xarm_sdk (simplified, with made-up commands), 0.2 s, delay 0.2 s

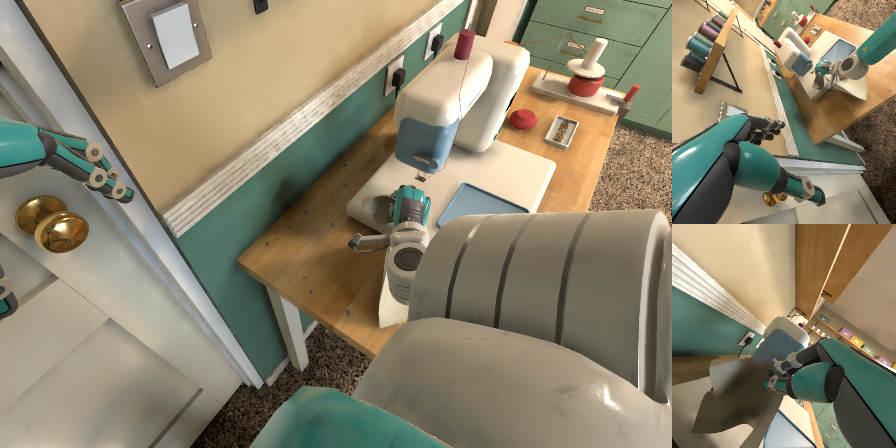R 203 -422 943, 47 -57 -68, 16 -70 70, 0, tips 10 22 84, 14 32 83, 3 32 83, -9 29 80, -17 30 72. L 247 -68 1205, 0 0 -100, -26 97 0, 63, tips 10 8 81, 14 -69 82, 3 -70 83, -8 -70 80, -19 -69 68. Head -55 52. Camera 69 -63 1355, 35 -50 -79, -82 -57 0
right.set_servo_cartesian([202.5, -421.9, 943.2, 134.0, -13.5, 26.6])
right.set_gripper_position(5)
right.move_thumb(10.4, 22.0, 84.0)
right.move_index(14.5, 32.5, 82.7)
right.move_middle(2.9, 31.9, 83.4)
right.move_ring(-8.7, 28.7, 80.3)
right.move_little(-17.4, 30.0, 72.1)
left.set_servo_cartesian([247.0, -67.8, 1205.5, 179.9, -0.1, -165.0])
left.set_gripper_position(850)
left.move_thumb(9.9, 7.6, 81.3)
left.move_index(13.9, -69.4, 82.1)
left.move_middle(2.6, -69.7, 82.7)
left.move_ring(-8.3, -70.2, 80.2)
left.move_little(-18.6, -68.7, 67.6)
head.move(-55.0, 52.0)

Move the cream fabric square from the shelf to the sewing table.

right.set_servo_cartesian([202.5, -422.0, 943.4, 133.9, -13.5, 26.6])
right.set_gripper_position(0)
right.move_thumb(10.2, 35.1, 79.8)
right.move_index(13.5, 26.7, 80.7)
right.move_middle(3.1, 28.7, 81.7)
right.move_ring(-8.3, 28.7, 79.9)
right.move_little(-17.8, 30.7, 72.0)
left.set_servo_cartesian([247.7, -67.2, 1164.4, 179.9, -0.1, -165.0])
head.move(-55.1, 51.9)
